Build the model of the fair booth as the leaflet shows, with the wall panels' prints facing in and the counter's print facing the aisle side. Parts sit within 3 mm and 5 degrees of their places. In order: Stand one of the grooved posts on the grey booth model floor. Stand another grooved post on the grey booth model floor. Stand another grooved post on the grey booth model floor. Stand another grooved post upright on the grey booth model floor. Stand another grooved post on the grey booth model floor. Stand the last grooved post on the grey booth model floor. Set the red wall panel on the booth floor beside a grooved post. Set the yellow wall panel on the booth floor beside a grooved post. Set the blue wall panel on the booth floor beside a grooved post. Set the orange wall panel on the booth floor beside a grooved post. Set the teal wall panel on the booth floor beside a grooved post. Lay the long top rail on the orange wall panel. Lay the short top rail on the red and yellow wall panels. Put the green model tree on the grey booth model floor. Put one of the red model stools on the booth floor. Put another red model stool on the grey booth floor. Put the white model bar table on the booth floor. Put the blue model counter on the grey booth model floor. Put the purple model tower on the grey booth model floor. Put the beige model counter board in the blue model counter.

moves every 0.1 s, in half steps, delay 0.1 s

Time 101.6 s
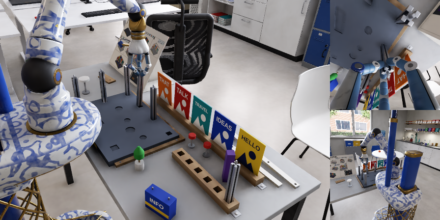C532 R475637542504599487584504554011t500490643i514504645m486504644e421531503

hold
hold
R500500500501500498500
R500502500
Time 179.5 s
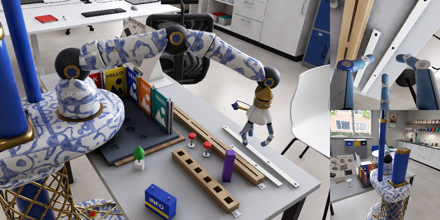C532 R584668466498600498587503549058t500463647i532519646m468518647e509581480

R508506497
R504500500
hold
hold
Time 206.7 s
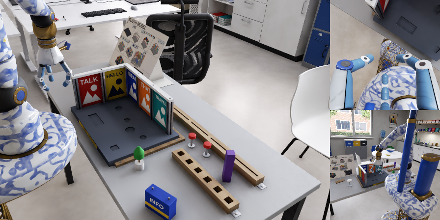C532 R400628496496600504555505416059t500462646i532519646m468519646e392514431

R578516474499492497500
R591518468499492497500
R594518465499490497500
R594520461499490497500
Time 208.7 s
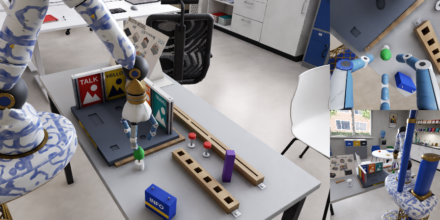C532 R479649441499600500579500439059t500462646i532519646m468519646e429523439

hold
hold
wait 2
R501514503500498500500t500505500i496498500m504498500
R500530504
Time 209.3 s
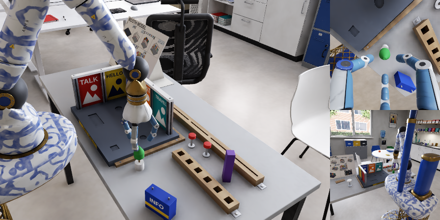C532 R480649441500600499579500439059t500462646i532519646m468519646e429523439

R500540504i496498500m504498500
R499542502t500504500i496498500m504498500
R499544502t500504500i496498500m504498500
R500540500t500504500i496498500m504498500
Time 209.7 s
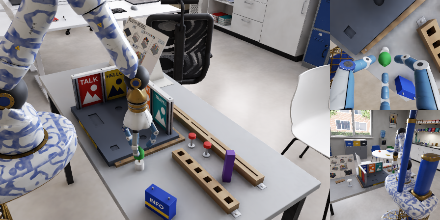C532 R480657441499600499580500440049t500468646i528516646m472516646e436527440

R500528500t500504500i496498500m503497500
R500516500t500504500i496498500m503497500
R498508499t500504500i497498500m503498500
Rt500504500i497497500m504498500
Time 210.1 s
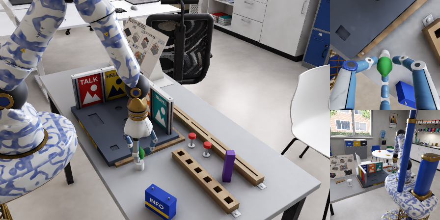C532 R480664442499600499580500440038t500473646i523514646m476513646e441530441

Rt500504500i497498500m504498500
Rt500499500i496498500m504498500
Rt500502499i497498499m503498499
Rt500507497i492495496m508496496
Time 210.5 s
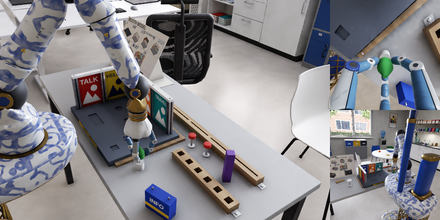C532 R480664441500600500580500440033t500476647i521512647m479512647e441530441

Rt500512496i488493494m512493494
Ri487493494m512493494
Rt500511496
Rt500510496
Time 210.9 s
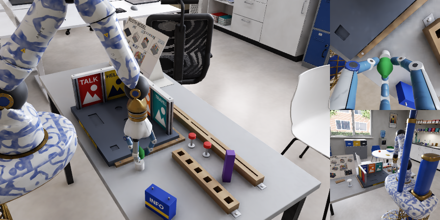C532 R480664441500600500580500440030t500477646i520512646m480511646e441530441

R500498500i488492494
R500494500
R500488500
R500486500
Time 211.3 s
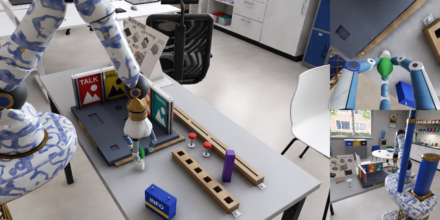C532 R480663441500600500580500440030t500477646i520512646m480511646e441530441

R500486500
R500488500
R500490500
R500494500
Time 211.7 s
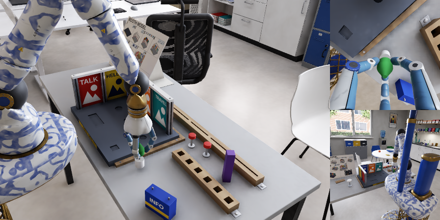C532 R480661441500600500580500440030t500477646i520512646m480511646e438528441

hold
hold
R495486511500494500500
R492472525500486500500
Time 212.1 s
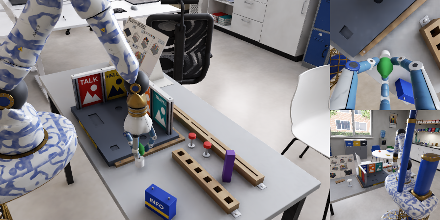C532 R480660442500600500580500440030t500477646i520512646m480511646e438528441

R482472549500472500500
R475478572500458500500
R471484585500452500500
R472492590500450500500
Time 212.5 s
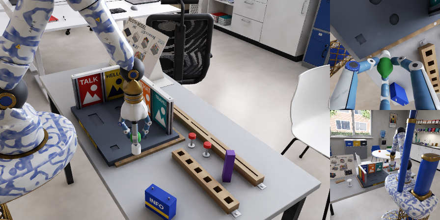C532 R475654454500600499592500462030t500477646i520512646m480511646e431525443

R471496592500448500500
R469496591500448500500
R470494589502450501500
R472494590501448503500
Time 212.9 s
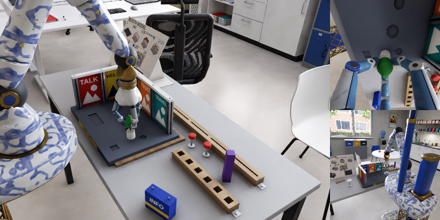C532 R469653474501600499600499500030t500477646i520512646m480511646e428525450

R470496589499448502500
R469496591500450500500
R469496591502450501500
R470496589502448501500
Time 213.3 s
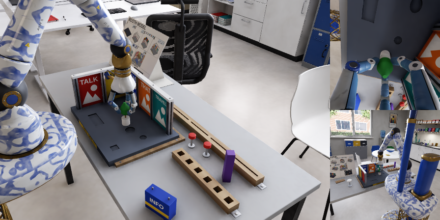C532 R463652494500600498592500538030t500477646i520512646m480511646e426527457

R470496589500448500500
R470494589500448500500i489492495m511492495
R470496589502450501500
R471496585503452499500
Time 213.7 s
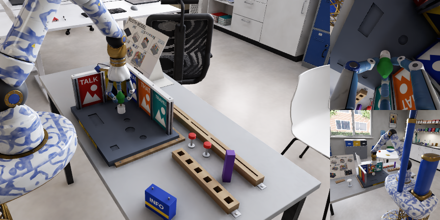C532 R456651514501600498570501572030t500477646i520512646m480511646e426531465

R477500573503458499500
R481504557500468500500
R488508534500482500500
R495510511502492501500
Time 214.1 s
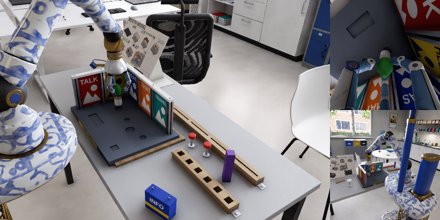C532 R451652529501600498547501588030t500477646i520512646m480511646e427536472

R499506502
hold
R500500500
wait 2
R502510501
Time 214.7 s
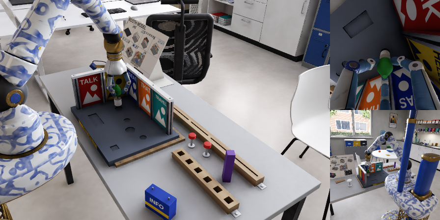C532 R451653530501600499545501589030t500477646i520512646m480511646e428537473

R504522502
R502522501
R500516500
R500512500
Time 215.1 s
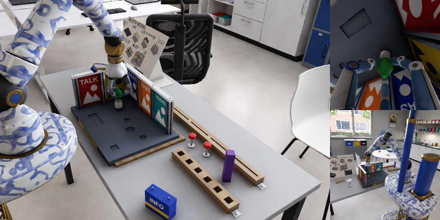C532 R452657530501600499545501589030t500477646i520512646m480511646e429539475

R500512500
R500510500
R500508500501500498500i489491495
hold
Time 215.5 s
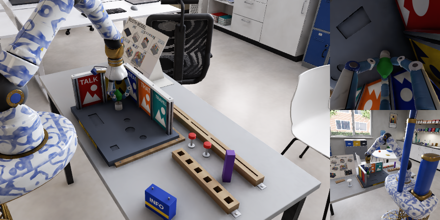C532 R452660530501600499545501589030t500477646i520512646m480511646e429541476

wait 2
Rt500505498i495496498m506496498
R501500498t500501500i499500500m500500501
Rt500499500i501500500m499500500
R500498500t500498500i501501500m499501500
R500484500i502501499m498501499
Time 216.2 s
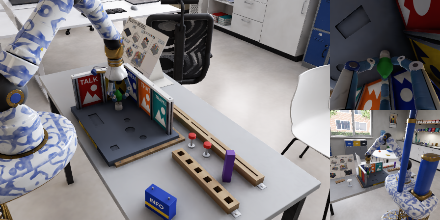C532 R452660530502600499545500589033t500476647i521512646m479512647e429541476

R500464500t500497500i502501500m498501500
R501436498t500493500i506503500m494504500
R503416497
R517414485i505503500m495503500
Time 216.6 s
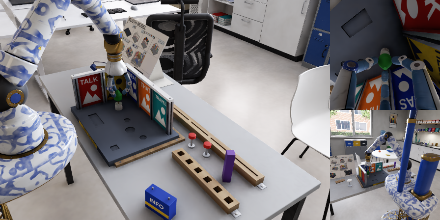C532 R452652530502600499545500589039t500472647i524514646m476513646e427537473

R537420472
R559434457
R570450447
R578464443
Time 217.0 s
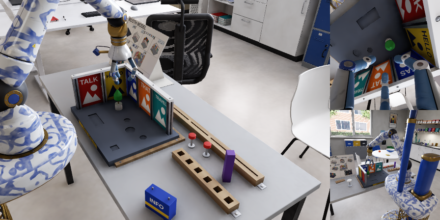C532 R459634524502600499545500589049t500467647i528516646m472516646e426530463

R581476440
R582486439
R582496437
R582500437
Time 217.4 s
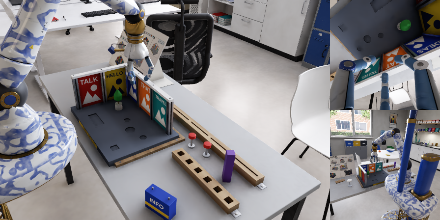C532 R477628511501600499545500589050t500467647i529516646m472516646e430528456

R582500439
R583500439
R583500439
R582500439
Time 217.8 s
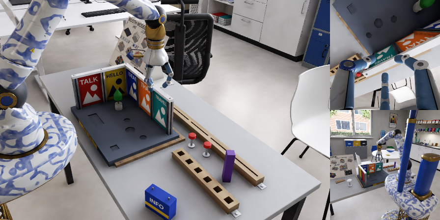C532 R495628497501600499545501589050t500467647i529516646m472516646e438531451

R582500439
R582506439
R576518441
R557548456
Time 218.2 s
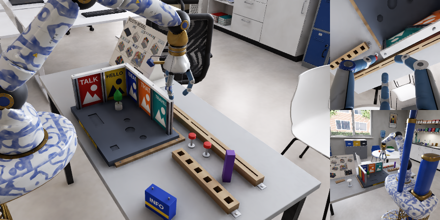C532 R513629483500600499545501589050t500467647i529516646m472516646e447537447

R538580470
R531596478
R527592481
R522578483
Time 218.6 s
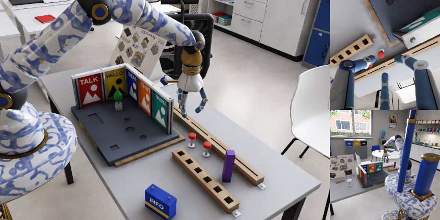C532 R523644475500600498545501589050t500467647i529516646m472516646e457546446

R516560487
R510540491
R506520496
R503508499
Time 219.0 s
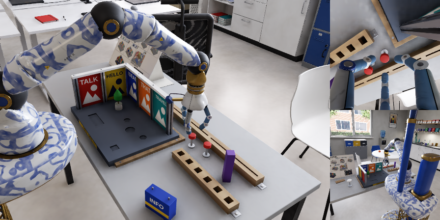C532 R527658472500600498545501589050t500467647i529516646m472516646e462554446

hold
hold
hold
hold
R500512500t500505500i496498500m504498500
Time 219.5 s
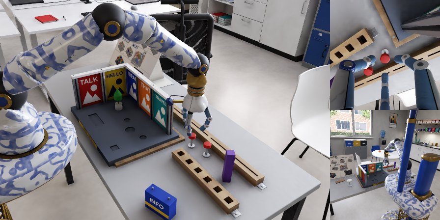C532 R528659472501600498545501589050t500467647i529516646m472516646e463555446

R498524499
R498530499t500505500m504498500
R500528500t500505500i497498500m504498500
R500522500502500501500t500505500i497498500m504498500
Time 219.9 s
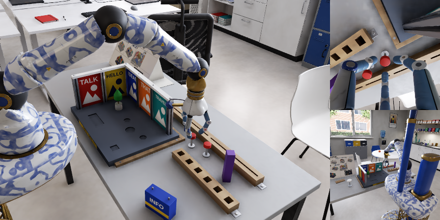C532 R528663472501600498545501589042t500472646i525515646m475515646e464557446

R500512500t500505500i497498500m504497500
R500504500500500500500t500505500i497498500m504497500
Rt500505500i497498500m504497500
Rt500505500i497498500m504498500
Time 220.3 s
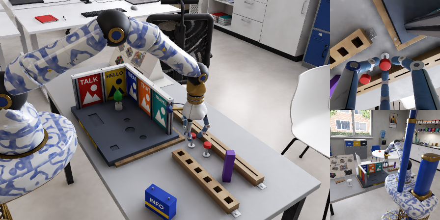C532 R528667472500600499545501589032t500478646i522513646m479512646e465559446

Rt500505500i497498500m504498500
R498500499t500505500i496498500m504498500
Rt500501500i500501500m501499500
R500500500t500504498i495497498m506496497
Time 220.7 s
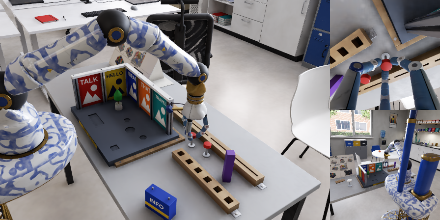C532 R528667472500600499545501589024t500483647i520511647m482510647e465559446

Rt500508496i490494495m511493494
Rt500511494i486492493m514491492
hold
Rm513492493
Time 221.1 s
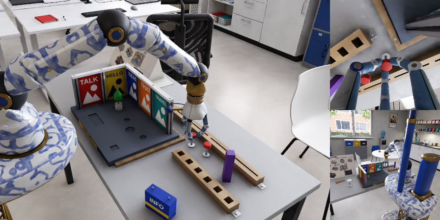C532 R528667472500600499545501589022t500484646i519510646m483510646e465559446

Rt500509496
hold
R500494500
R500488500
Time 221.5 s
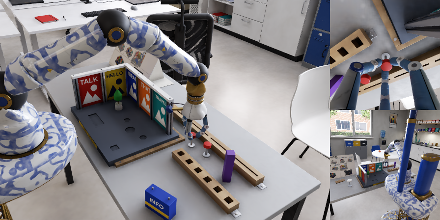C532 R528667472500600499545501589021t500484646i518510646m484510646e465559446

R500486500
R500486500
R500488500
R500490500
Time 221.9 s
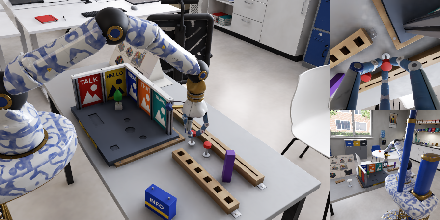C532 R528664472500600499545501589021t500484646i518510646m483509646e464558446

R500494500
hold
hold
R498482499
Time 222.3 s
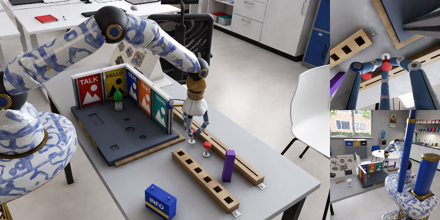C532 R528663472500600499545501589021t500484646i518510646m483509646e464557446

R495460502
R489434506
R484416508
R479404509
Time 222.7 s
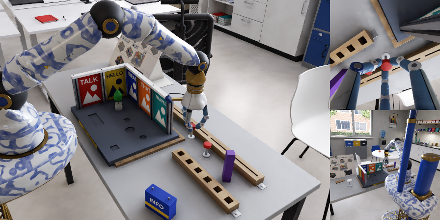C532 R526655473501600499545501589021t500484646i518510646m483509646e461552445

R478400511
R472400515
R466402519m514493493
R461406521
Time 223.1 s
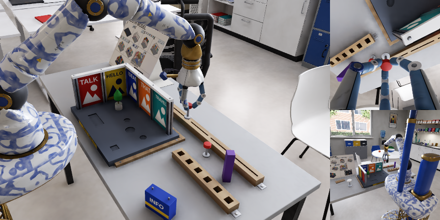C532 R521633475501600499546500589021t500484646i518510646m484509646e452540444

R453412524
R434444533501500503500
R418480542
R410496550
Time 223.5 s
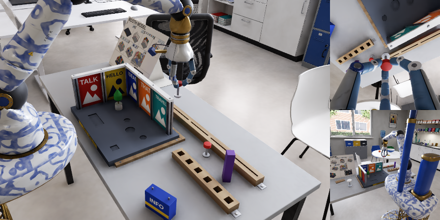C532 R510616481501600500546500589021t500484646i519510646m484510646e441531444

R408504549
R415526543
R423550540501500503500
R431564536
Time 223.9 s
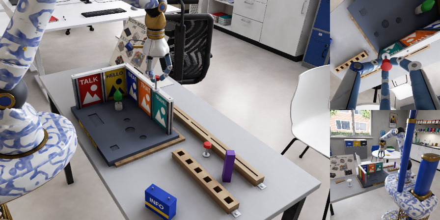C532 R491618491501600500546500589021t500484646i519510646m484510646e430525446

R434570533
R437576532
R442580530
R445580529
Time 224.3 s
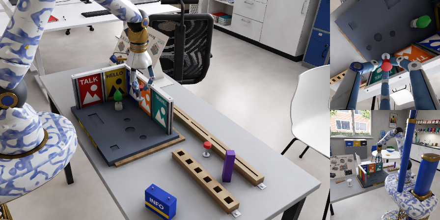C532 R476634499500600500546500589021t500484646i519510646m484510646e429526450

R447578528
R459566522
R471552514502500501500
R482534508
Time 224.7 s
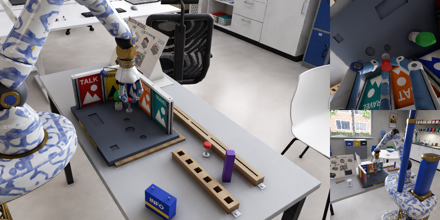C532 R465651505500600500545500589021t500484646i519510646m484510646e431530459

R492520503
Rt500508497i489495495m511494495
Rt500506497i491497496m509495496
hold
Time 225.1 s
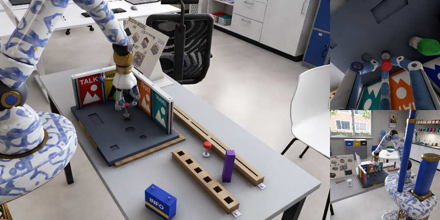C532 R463656506500600501545500589022t500484646i519510646m484510646e433532461

hold
hold
R503510499
R503520499
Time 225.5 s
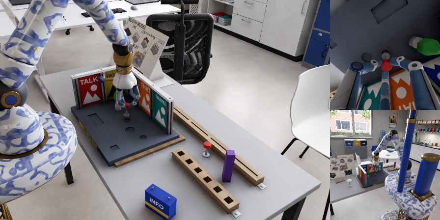C532 R463656506500600501545499589022t500484646i519511646m484510646e433532461

R502520501
R500514500
R500512500
R500512500
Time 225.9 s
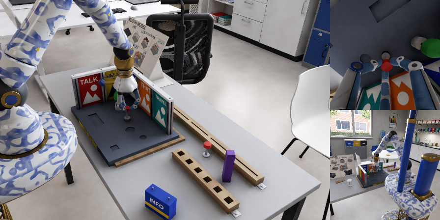C532 R463660506500600501545500589022t500484646i519511646m484510646e434534463

R500510500
R501508498
hold
hold
